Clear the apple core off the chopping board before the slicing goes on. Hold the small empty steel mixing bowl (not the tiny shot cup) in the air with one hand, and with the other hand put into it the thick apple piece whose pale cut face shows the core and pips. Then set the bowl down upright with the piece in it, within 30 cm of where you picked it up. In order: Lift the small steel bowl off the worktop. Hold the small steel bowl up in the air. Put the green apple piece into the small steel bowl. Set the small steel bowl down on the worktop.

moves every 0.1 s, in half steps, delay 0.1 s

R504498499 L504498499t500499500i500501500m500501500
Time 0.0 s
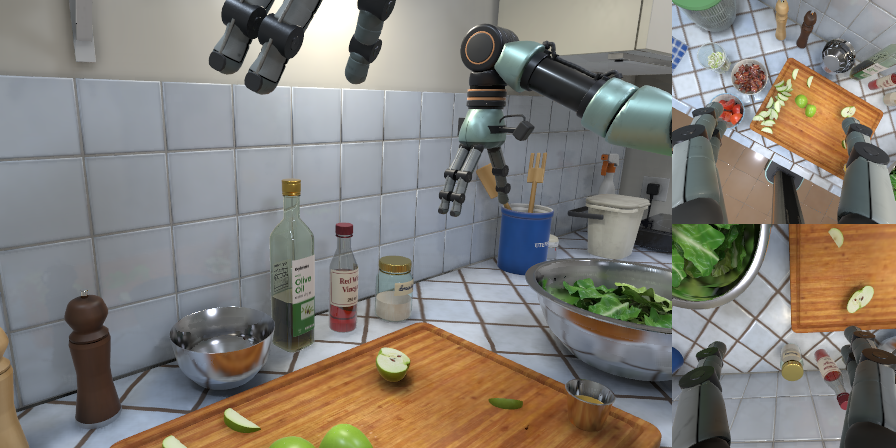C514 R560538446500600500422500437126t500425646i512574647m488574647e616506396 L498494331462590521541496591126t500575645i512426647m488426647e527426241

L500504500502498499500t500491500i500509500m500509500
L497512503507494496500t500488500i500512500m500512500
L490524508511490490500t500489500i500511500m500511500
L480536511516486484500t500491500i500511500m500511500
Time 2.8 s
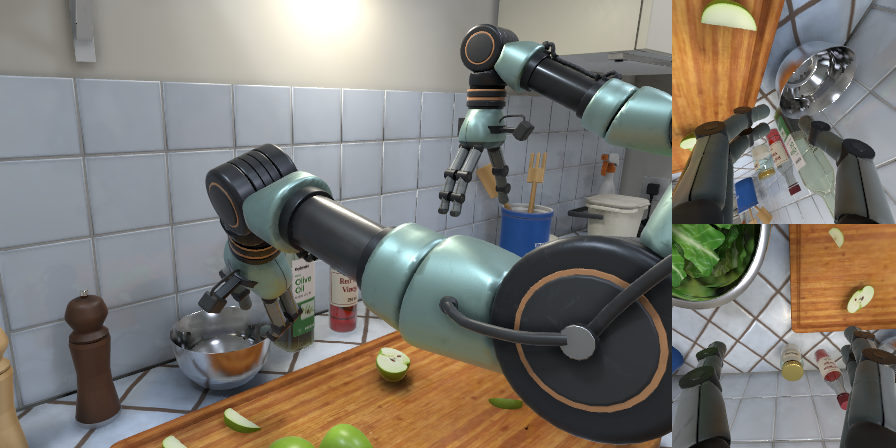C514 R560538446500600500422500437126t500425646i512574647m488574647e616507396 L476569402490581558420459543032t500525646i512476647m488476647e538528309

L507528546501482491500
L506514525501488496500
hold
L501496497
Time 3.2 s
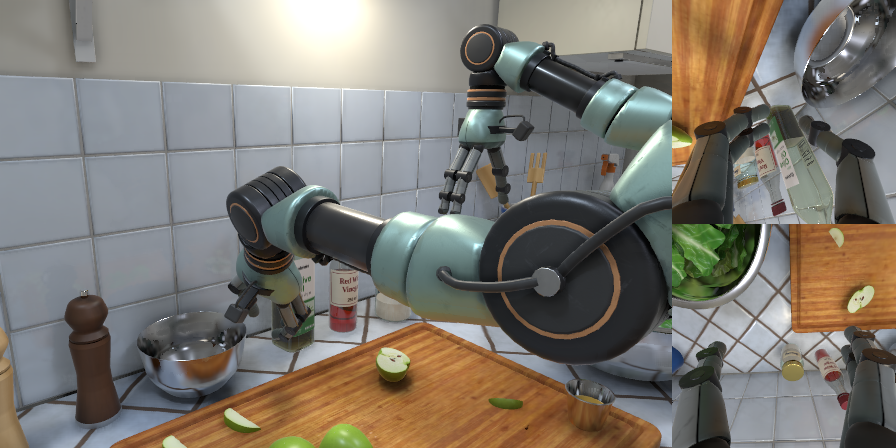C514 R560538446500600500422500437126t500425646i512574647m488574647e616507396 L477575411489581557413464534032t500525646i512476647m488476647e540524319

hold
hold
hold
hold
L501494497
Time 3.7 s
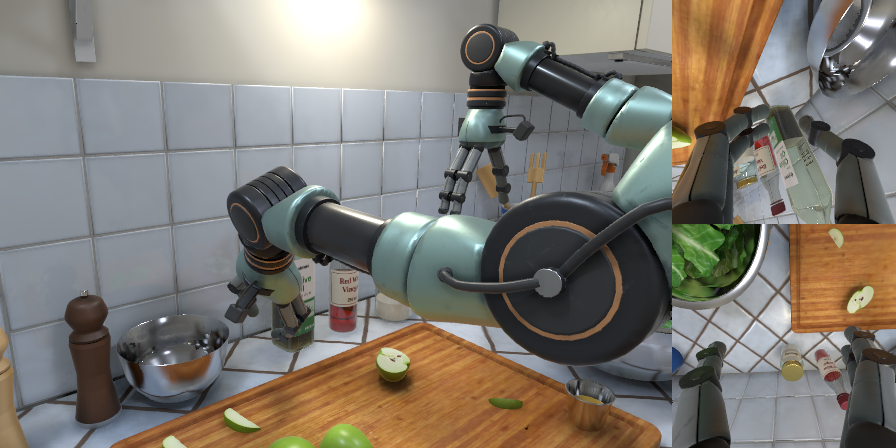C514 R560538446500600500422500437126t500425646i512574647m488574647e616507396 L477575411488581557413464534032t500525646i512476647m488476647e540524319

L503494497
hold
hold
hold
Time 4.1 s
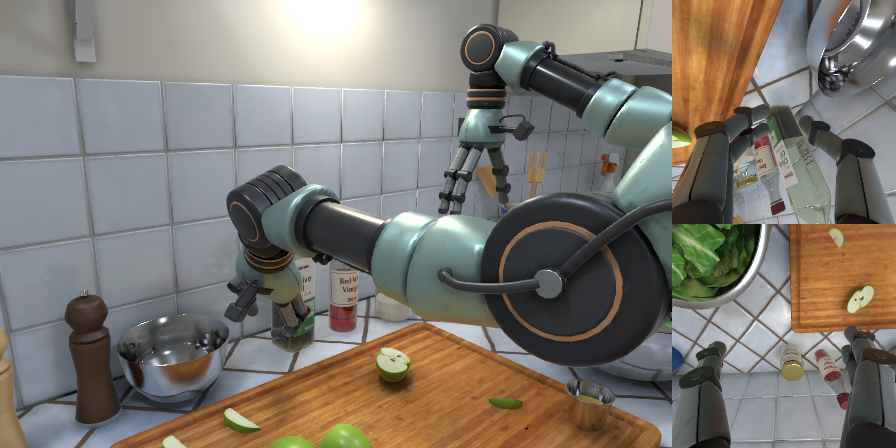C514 R560538446500600500422500437126t500425646i512574647m488574647e616507396 L477574410488581557413464534032t500525646i512476647m488476647e540524319

L492496496502498499500
L480494492502494499500
L467494488500492500500
L457496484500490500500
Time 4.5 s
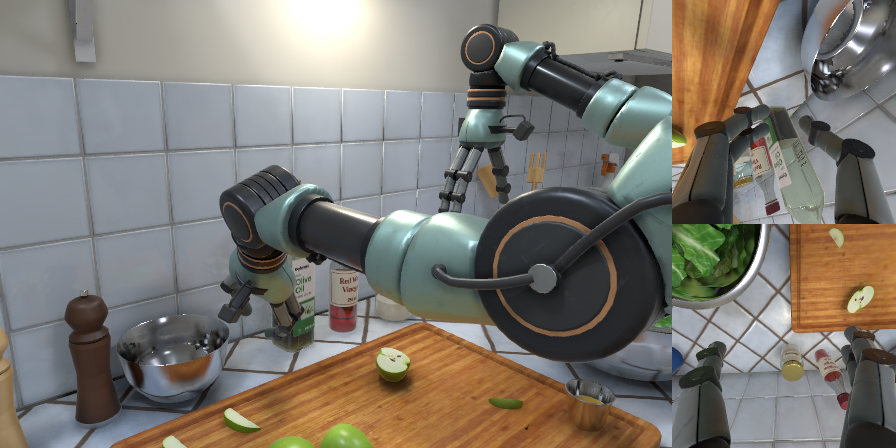C514 R560538446500600500422500437126t500425646i512574647m488574647e616507396 L474574410487581558412464531032t500525646i512476647m488476647e539523319

L453498484500488500500
L455502483500488500500
L464502486500492500500
L475502489500494500500
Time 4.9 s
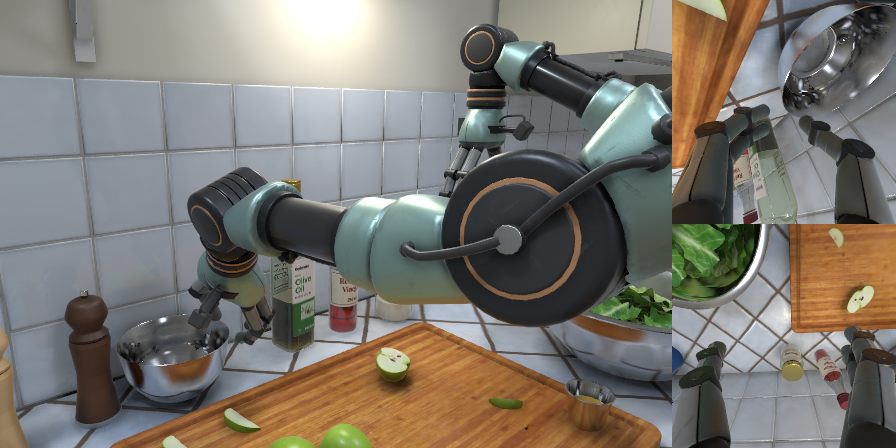C514 R559538446500600500422500437126t500425646i512574647m488574647e616507396 L464575406483581556410464524032t500525646i512476647m488476647e533518320

L489498493
hold
hold
hold
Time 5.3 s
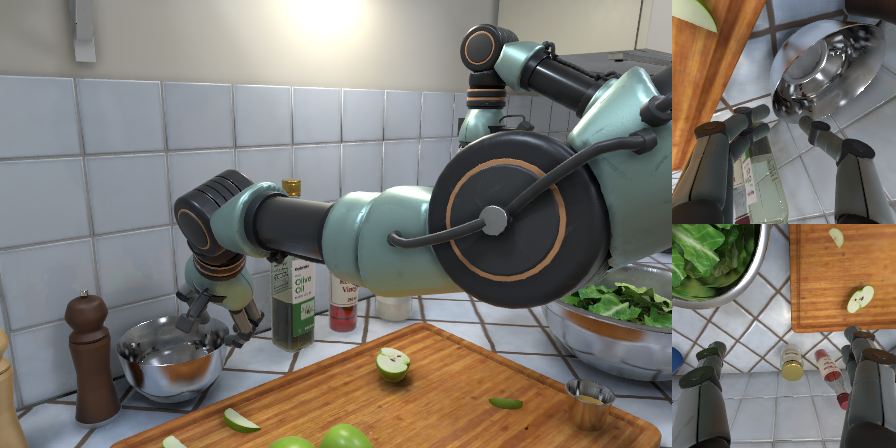C514 R560538446500600500422500437126t500425646i512574647m488574647e616507396 L461575405482581556409464522032t500525646i512476647m488476647e531516320

hold
hold
hold
L506496500
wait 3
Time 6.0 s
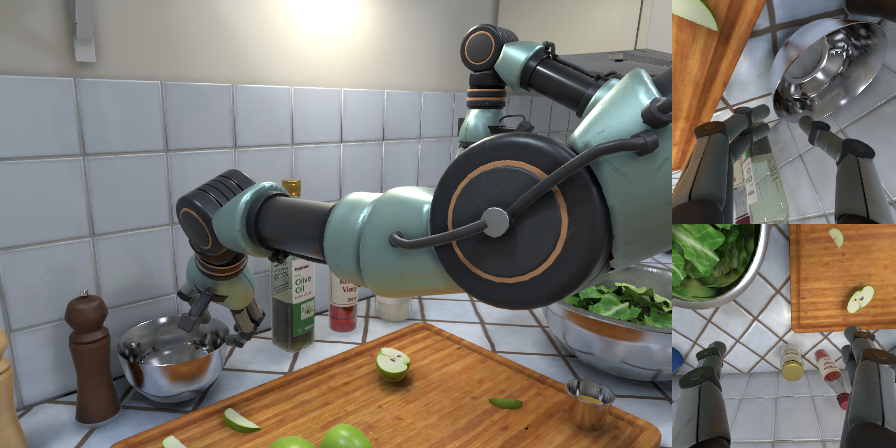C514 R560538446500600500422500437126t500425646i512574647m488574647e616507396 L461575406482581556409464522032t500525646i512476647m488476647e532516320

R504502499 L503502497
R504516499e499514504 L503516497e497512505
R504534499e499532504 L504530499e497532505
R502546499e499542504 L504542499e497540505
R502546499e499540504 L502544499e497536505
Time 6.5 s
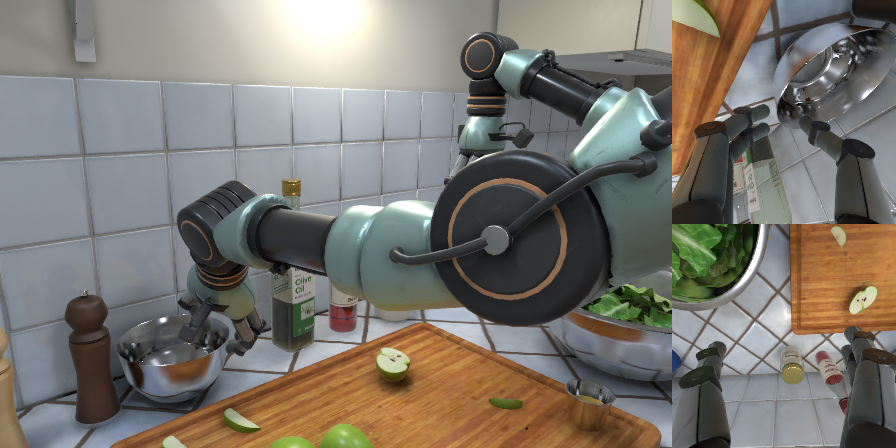C514 R560542446500600500422500437126t500425646i512574647m488574647e616511396 L461579405482581556409464522032t500525646i512476647m488476647e532520320

R504542499e499540504 L504542499e497538505
R504530499e499534504 L504528499e499536503
R504510499 L504510499
hold
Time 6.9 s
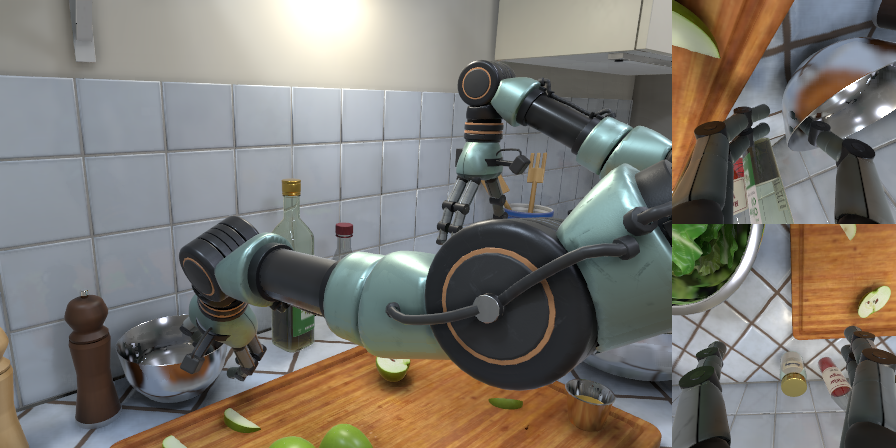C514 R559551446500600500422500437126t500425646i512574647m488574647e616520396 L461588406482581556409464522032t500525646i512476647m488476647e532530320

hold
hold
hold
L502500499t500495500i500505500m500505500
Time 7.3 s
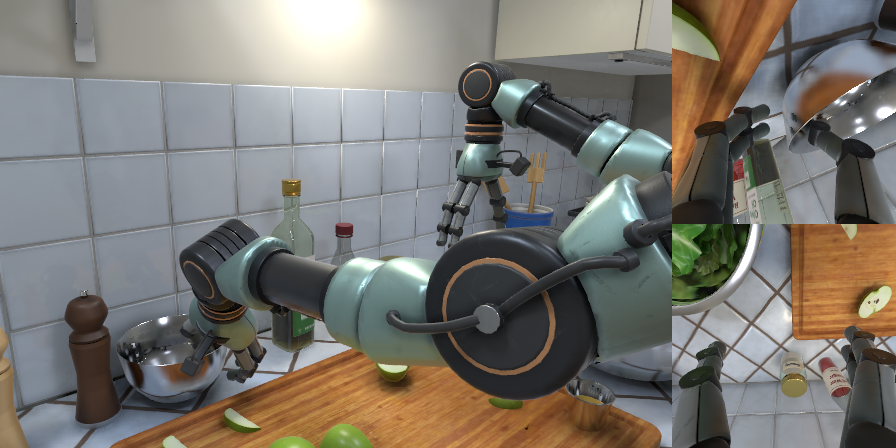C514 R560551446500600500422500437126t500425646i512574647m488574647e616520396 L461588406482581556409464522032t500525646i512476647m488476647e532530320

hold
L502498499t500495500i500506500m500506500
Lt500495500i500506500m500506500
Lt500495500i500506500m500506500
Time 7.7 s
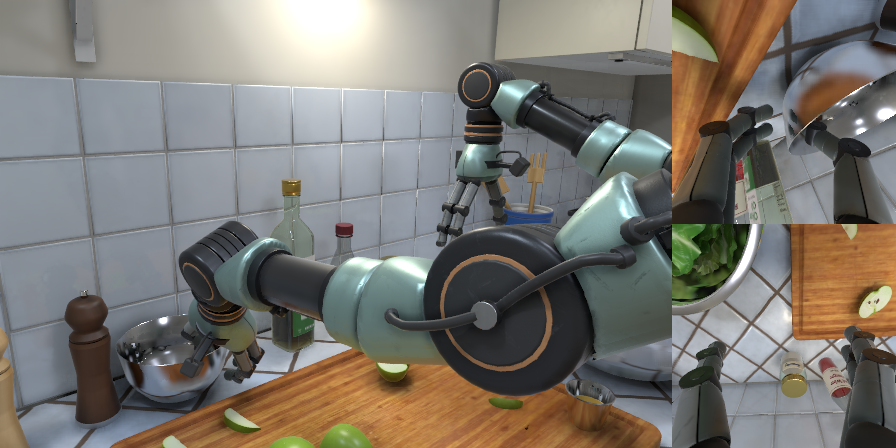C514 R560551446500600500422500437126t500425646i512574647m488574647e616520396 L461589406482581556409464522023t500521646i512481647m488481647e531529321

Lt500495500i500506500m500506500
Lt500495500i500506500m500506500
Lt500495500i500506500m500506500
Lt500495500i500506500m500506500
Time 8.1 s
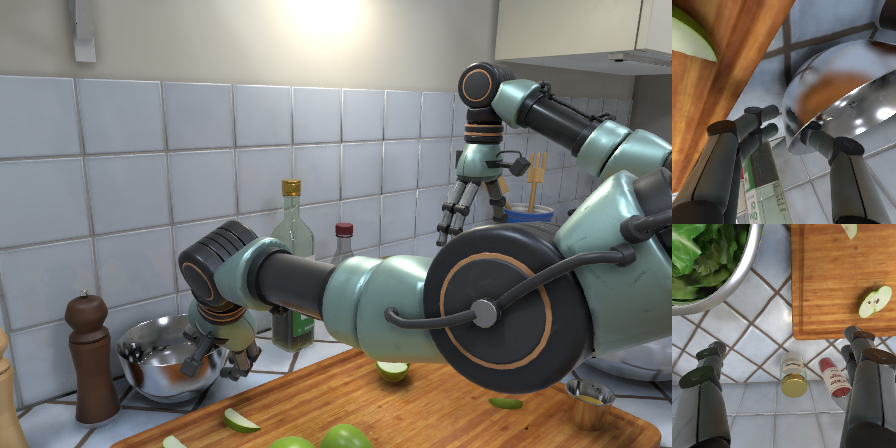C514 R560551446500600500422500437126t500425646i512574647m488574647e616520396 L461589406482581556409464522011t500515646i512487647m488487647e531529321

Lt500495500i500506500m500506500
Lt500495500i500506500m500506500
Lt500496498i500503498m500503498
Lt500485492i500512494m500511494
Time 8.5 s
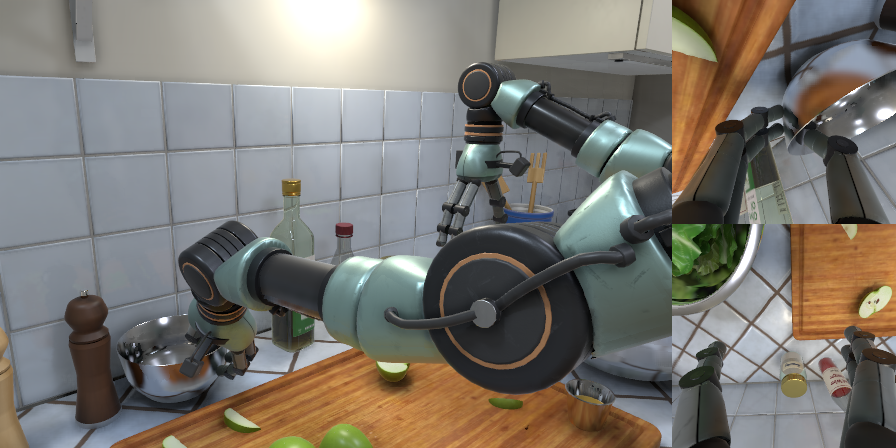C514 R560551446500600500422500437126t500425646i512574647m488574647e616520396 L461589406482581556409464522000t500510646i512493647m488494647e531529321

Lt500474483i500521487m500519488
Lt500470479i500525485m500522486
Lt500471480m500521487
Lt500471481i500525486m500522488
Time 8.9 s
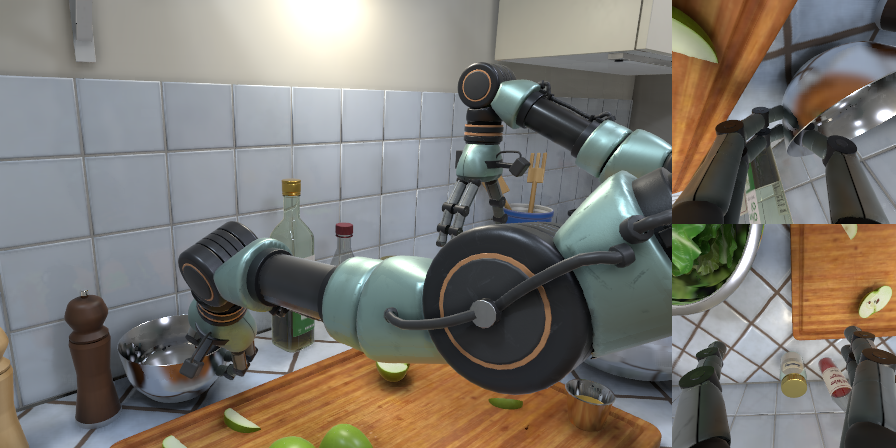C514 R560551446500600500422500437126t500425646i512574647m488574647e616520396 L461589406482581556409465522000t500508644i512494646m488496645e531529321

Lm500521488
L503494497
hold
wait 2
R504494499 L504490499
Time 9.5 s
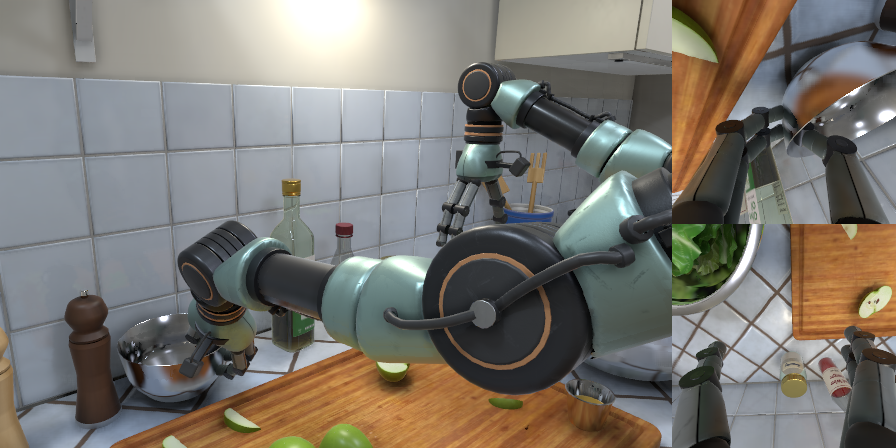C514 R560551446500600500422500437126t500425646i512574647m488574647e616520396 L461589406482581556409465522000t500507644i512494646m488496645e531529321

R504480499e499478504 L504476499e499478504
R504462499e499460504 L503460497e499462503
R504450499e499450504 L503448497e499452503
R505450496e499450504 L505446496e499456503
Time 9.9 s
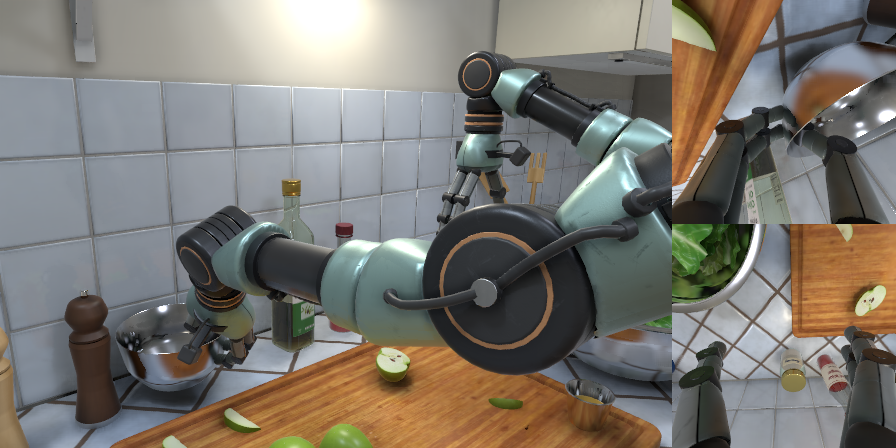C514 R559546446500600500422500437126t500425646i512574647m488574647e616516396 L461583406482581556409464522000t500507644i512494646m488496645e531526320

R504454499e499454504 L506450498e499456504
R502466499e501458504 L504464499501500502500e498454507
R502482499e501472504 L504482499e499464509
R504496499
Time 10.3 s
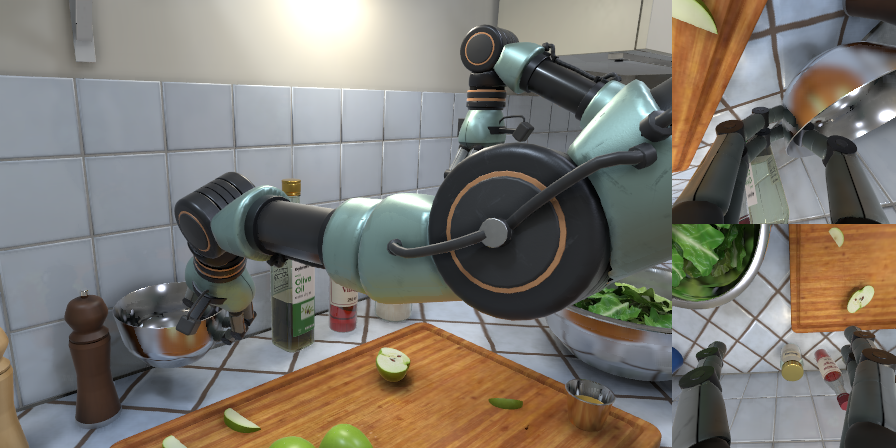C514 R559538446500600500422500437126t500425646i512574647m488574647e616506396 L461575406482581556409464522000t500507644i512494646m488496645e531516320

hold
hold
L504494499
R504496499501502502500t500504500i500496500m500496500
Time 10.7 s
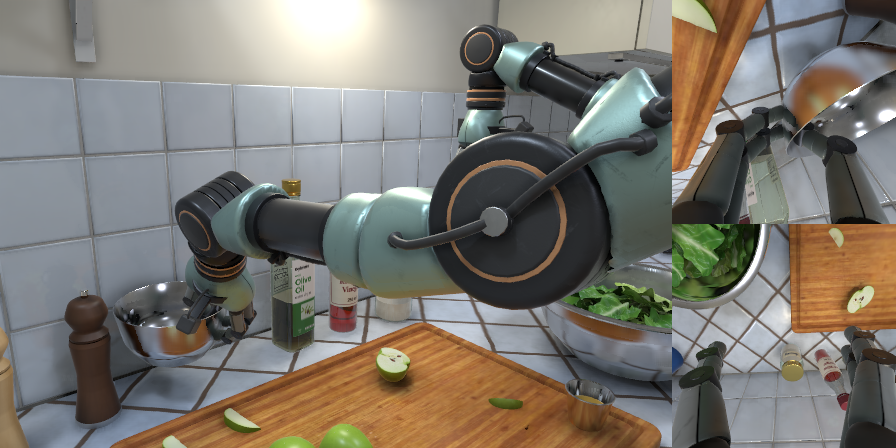C514 R559538446500600500422500437126t500425646i512574647m488574647e616507396 L461575406482581556409464522000t500507644i512494646m488496645e532516320

R503498495499514503500t500512500i500488500m500488500 L507488496
R499502490496530506500 L510478492
R495506485492550507500t500510499i500489499m500489499 L511470490i500526485m500521489
R492508482488568508500t500507499i500490499m500490499 L517464488500502500500
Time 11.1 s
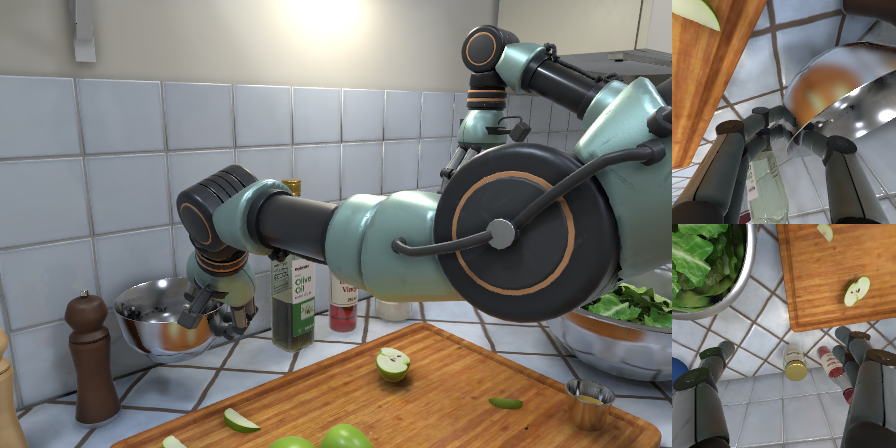C514 R559539445497600498414497449109t500436646i512562647m488562647e616507396 L462573405482581556409464522000t500507644i512494646m488496645e532518319

R489508480483580507500t500506500i500489500m500489500 L525458486500504500500
R489508478481582506500t500506500i500488500m500488500 L533456485501506502500
R490508476476584504500t500506500i500487500m500487500 L543456484501510502500
R490506476475584502500t500507500i500488500m500488500 L551460483500512500500
